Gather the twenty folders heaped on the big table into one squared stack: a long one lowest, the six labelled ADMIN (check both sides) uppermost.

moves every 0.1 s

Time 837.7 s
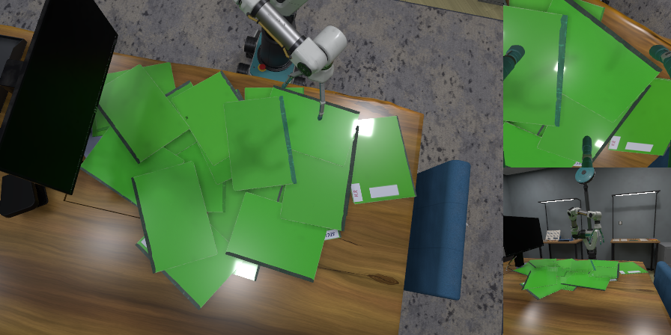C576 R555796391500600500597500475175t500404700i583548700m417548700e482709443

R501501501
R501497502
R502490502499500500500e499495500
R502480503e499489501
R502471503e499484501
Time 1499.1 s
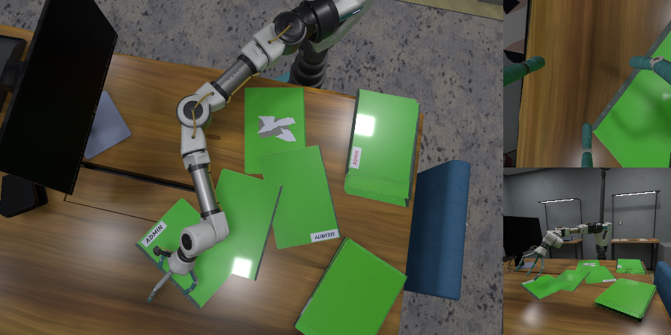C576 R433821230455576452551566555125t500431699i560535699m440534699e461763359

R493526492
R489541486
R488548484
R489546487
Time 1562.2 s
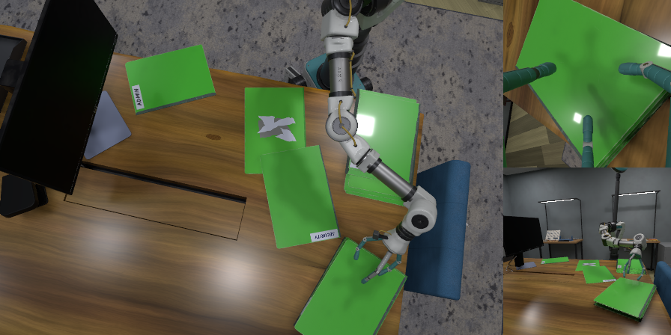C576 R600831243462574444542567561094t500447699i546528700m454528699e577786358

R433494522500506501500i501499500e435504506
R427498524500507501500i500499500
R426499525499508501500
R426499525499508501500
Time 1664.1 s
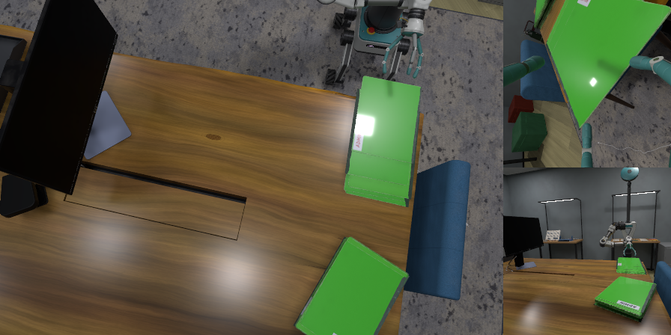C576 R654838435484546412508589545126t500430700i560535700m440535700e577815512

B488513475
hold
hold
hold
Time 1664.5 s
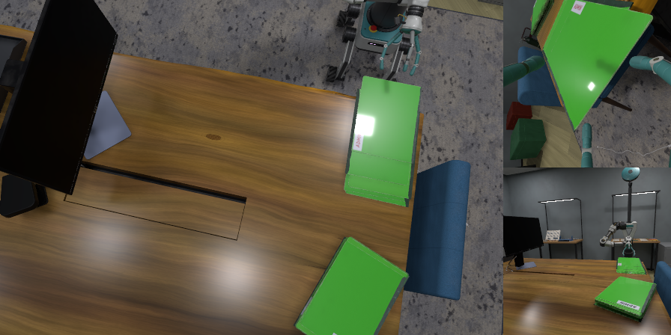C576 R651838437481546413510589545126t500430700i560535700m440535700e578815519

hold
hold
hold
hold
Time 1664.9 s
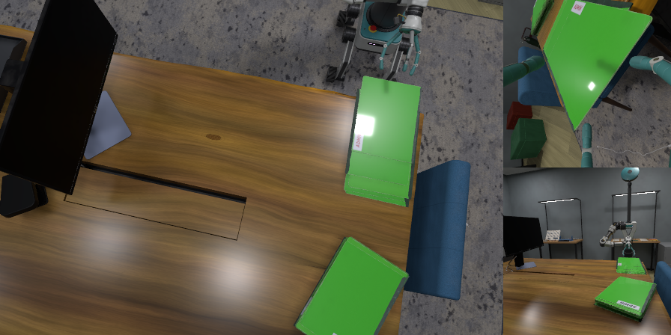C576 R652838437481546413510589545126t500430700i560535700m440535700e578815519

hold
hold
R501502501499500500500
R500512501496500501500t500505500i496497500m505497500
R499524501492500502500t500511500i491494500m510494500
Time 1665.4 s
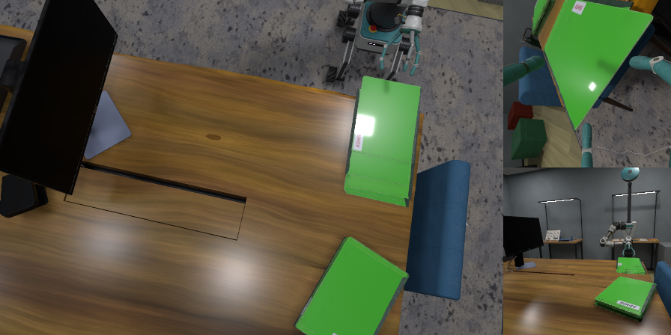C576 R652838437481544412510590543125t500431700i559535700m441534700e578816519

R498535501489499503500t500511500i490494500m510494500
R497537500487499503500t500511500i490494500m510494500
R496531494490499502500t500511500i490494500m510494500
R496521487493499501500t500511500i490494500m510494500
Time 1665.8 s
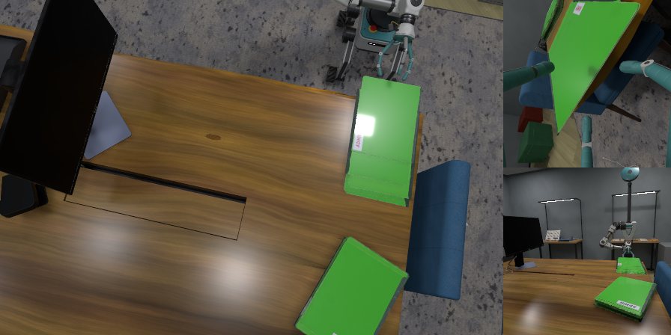C576 R650849436480532407507595532094t500446700i547527700m454526700e578820524

R496510481t500512500i490494500m510494500
R496504479t500505500i496498500m503499500
R496501478t500509498i488493498m512493498
R497500479t500502500i498499500m502499500e499491490
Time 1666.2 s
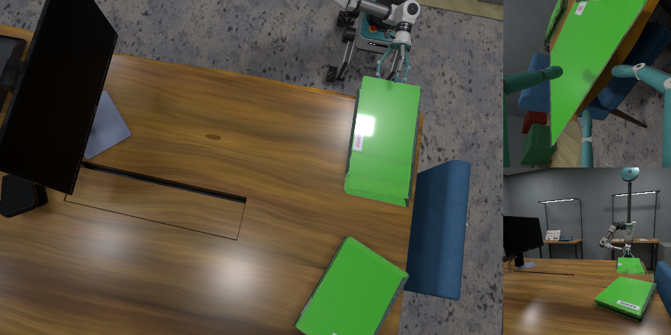C576 R649851429481529406506596529072t500457699i537521699m463521699e578819523

R497497482t500504500i495497500m505497500
R498494486t500517497i482490496m518490496
R499491492t500502500i499500500m500500501
R500490496m496503501
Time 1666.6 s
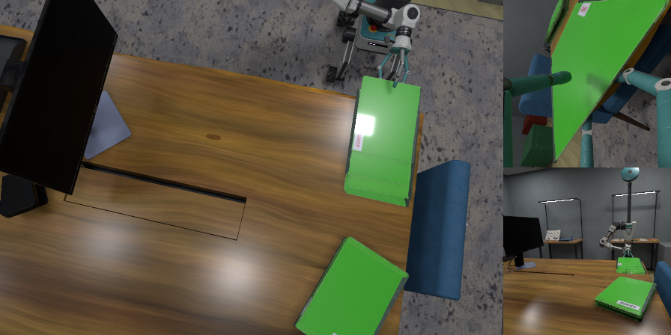C576 R648849424481529406506596529042t500471697i523513697m477513697e578817521

R501493499i511506502m488507502
R501496500m494503500
Rt500499500m498500500
Rm500499500
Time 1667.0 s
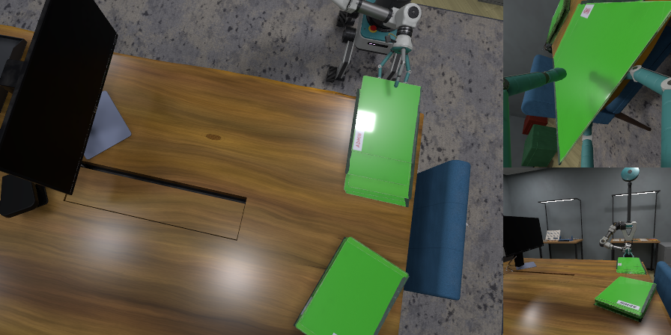C576 R648847423481530406506596529065t500461699i533520699m465520700e578816520

Rm501499500
hold
Rt500511502
Rt500520497
Rt500522495
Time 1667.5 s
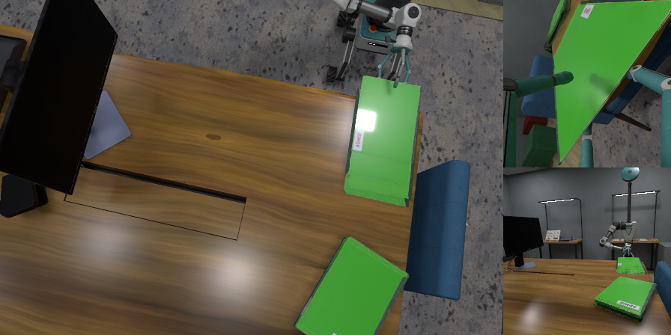C576 R648847423481530406506596529055t500476699i533520699m466520700e578816520

Rt500521494
Rt500520494
Rt500517495
Rt500516494
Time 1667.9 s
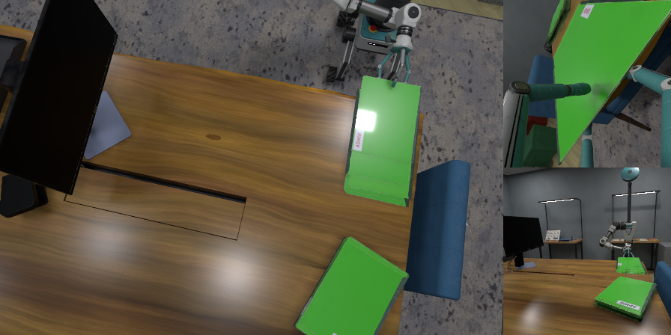C576 R648847423481530406506596529040t500501691i533520699m466520700e578816520

Rt500514495
Rt500513496
Rt500512496
Rt500513495
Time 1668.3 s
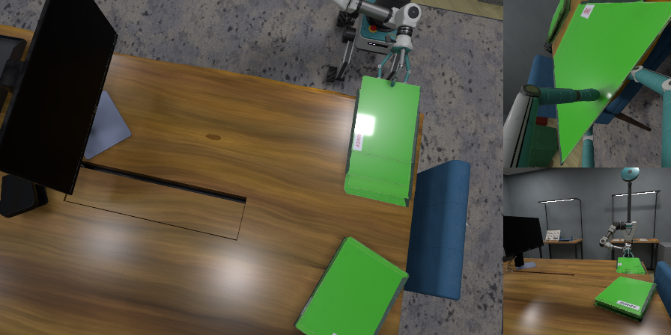C576 R648847423481530406506596529050t500513687i534522699m466522700e578816520

Rt500514493
Rt500515492
Rt500517490
Rt500518488
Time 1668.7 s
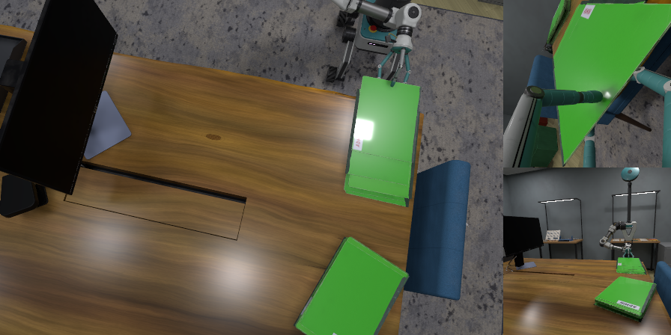C576 R648847423481529406506596529055t500518686i534525699m466525700e578816520

R501498502t500518488
R501490502
R501479501499501501500
R500466499496501501500
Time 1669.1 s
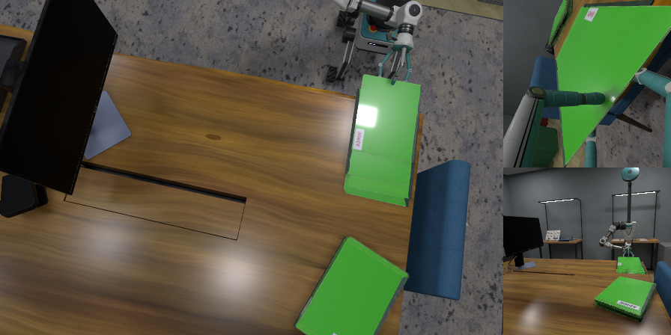C576 R648843423480529406506596528060t500521684i534528699m466528700e577816520

R499458490495502502500
R496456473495505502500e506484479
R494457456496508502500e515482470
R492460444496511501500e521481466
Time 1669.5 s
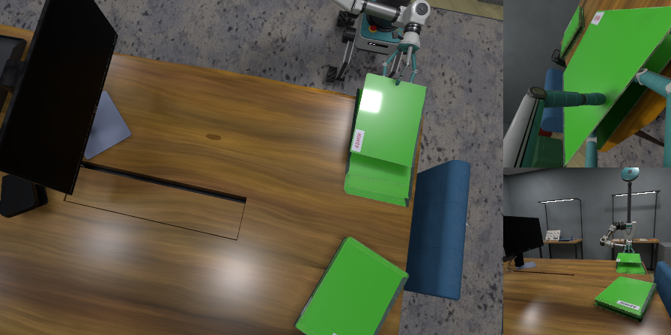C576 R645828413474524406506597523061t500522684i534529699m466529700e579811514

R491462438497512501500
R490465436497512501500
R489472433498512501500
R488484431498512500500
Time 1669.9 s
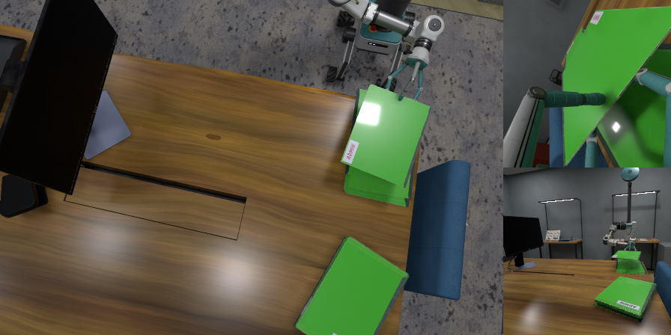C576 R641817391461521411508598520061t500522684i534529699m466529700e590806502

R488497431499512500500
R489510434499512500500e546489472
R490516442499510500500e546490475
R492517454499508500500
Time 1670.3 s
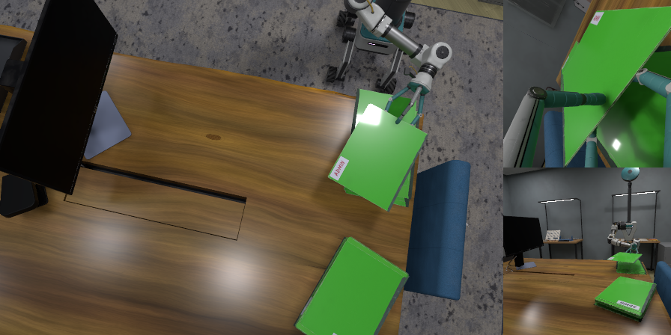C576 R636820370449521417511598518061t500522684i534529699m466529700e605802492

R495513469499505500500
hold
R499504495
hold
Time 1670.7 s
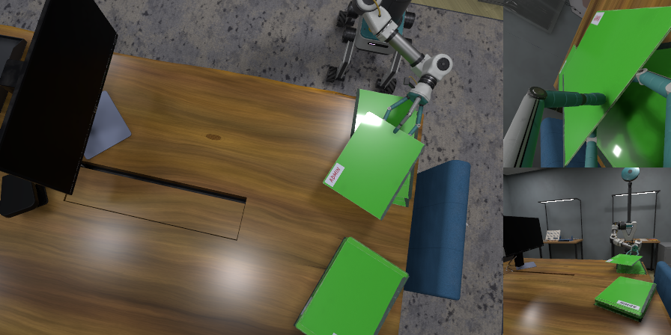C576 R635823364446521418511598517061t500522684i534529699m466529700e612801489

hold
hold
hold
R502500501500500501500
B502500500
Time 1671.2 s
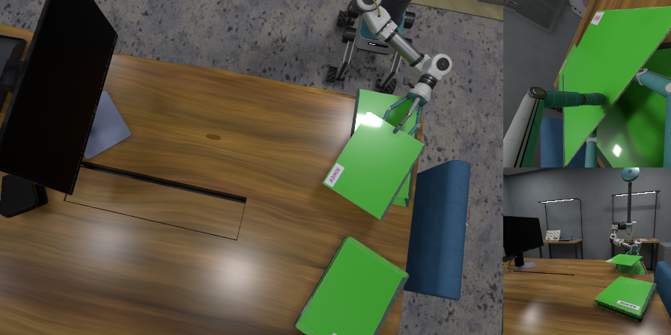C576 R635823364446521418511598517061t500522684i534529699m466529700e612801490

B507500500
R501500500 B515500500
B525501500
B533501500
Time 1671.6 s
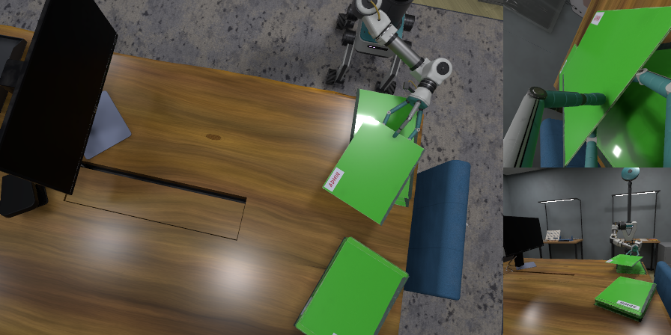C576 R634822358446521418511598517061t500522684i534529699m466529700e611801483

B541501501
B547500501
B553500500
B559501500
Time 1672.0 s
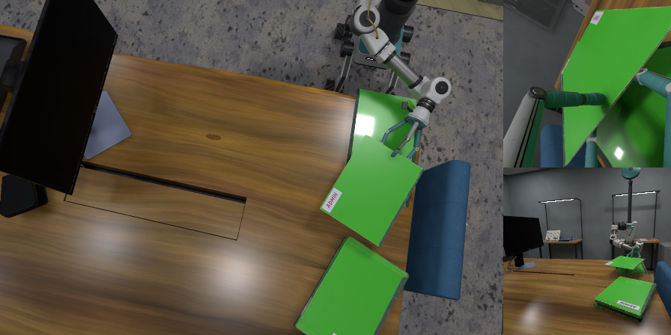C576 R630823338446521418511598518061t500522684i534529699m466529700e607801463

B563501501
B566501501
B568501501
B569501501
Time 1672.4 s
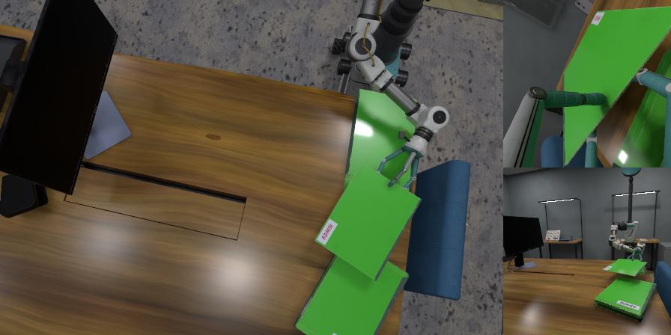C576 R625823309447521418511598518062t500522684i534529699m466529700e602801435

B569501501
B567501500
B565501500
B561501501
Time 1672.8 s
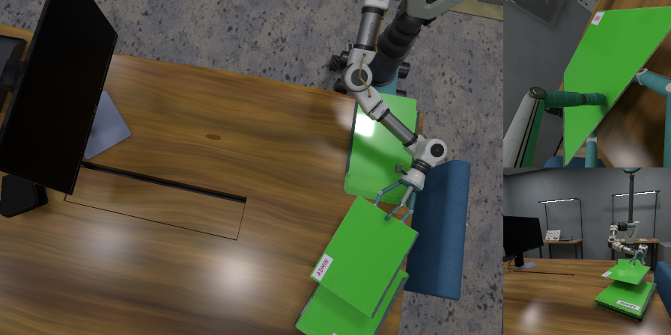C576 R619823280447521418511598518062t500522684i534529699m466529700e596801405

B557501501
B551501500
B545501500
B538504502
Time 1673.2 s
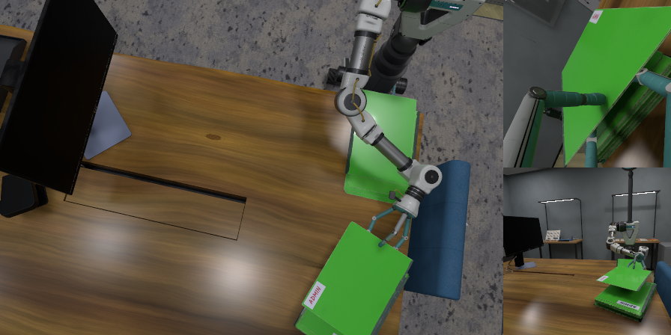C576 R612823257447521418511598518062t500522684i534529699m466529700e592801383

B530503502
B521501500
B512498499
hold
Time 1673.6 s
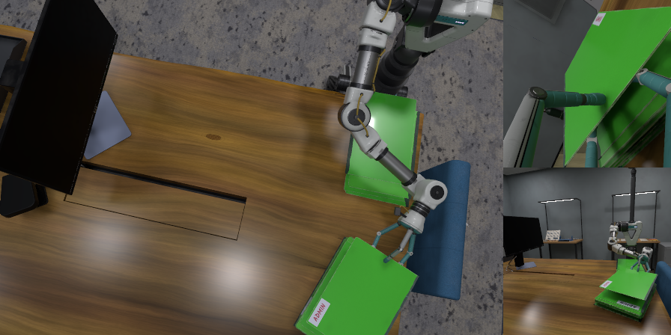C576 R615823247447521418510598518062t500522684i534530699m466530700e591801372

hold
hold
hold
hold
